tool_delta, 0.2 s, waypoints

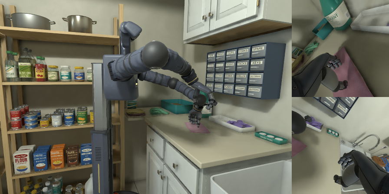R 296 164 858, 0 100 0, 100 0 -9, 39, tips 15 20 124, 21 74 125, 4 74 125, -13 74 122, -28 76 109. L 375 355 1177, 0 100 0, -3 0 -100, 53, tips 15 -13 124, 21 -81 126, 4 -81 125, -13 -81 122, -27 -83 109. Base. Camera 1286, 0 13 99, 100 -1 0

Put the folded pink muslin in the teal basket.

R500500500t500500500i500500500m500500500r500500500l500500500 L500500508500500500499t500500500i500500500r500500500l500500500 B500500500
